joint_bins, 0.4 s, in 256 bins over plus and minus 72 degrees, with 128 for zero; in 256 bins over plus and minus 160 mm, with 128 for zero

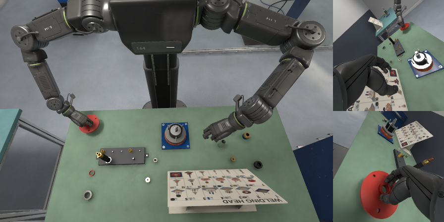R joints -19 78 -38 87 148 -30 -118, 260 -428 69, 0 -1 -100, 50 87 0, 29, tips 13 17 104, 20 59 105, 5 59 105, -8 34 48, -18 34 43. L joints 73 71 -90 114 103 -47 -43, 425 216 293, 0 0 -100, -25 97 0, 43, tips 13 -12 104, 20 -68 105, 5 -67 105, -9 -34 56, -18 -32 50. Torso joints 857. Base. Camera 651 36 936, -46 -1 -89, 2 100 -2

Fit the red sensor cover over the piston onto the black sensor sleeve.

165 126 98 156 47 145 222 44 128 128 128 128 128 128 128 128 128 127 129 127 128 129 127 128 128 128 128 128 128 128 137 128 128 128 128 128 128 128 128 128 128 128 128 128 128 128 128 128 128 128
